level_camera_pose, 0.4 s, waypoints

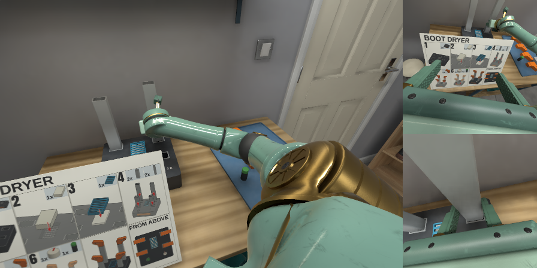R -183 415 620, -26 57 78, 95 0 31, 43. L -299 196 52, -2 57 82, 100 -3 4, 110. Base. Head -58 36. Camera 561, 0 59 81, 100 0 0
R454604405474557578595500531043 L425549263498557582600497504110 B500500500 E500500

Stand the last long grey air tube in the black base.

R454606405474557578595500531033
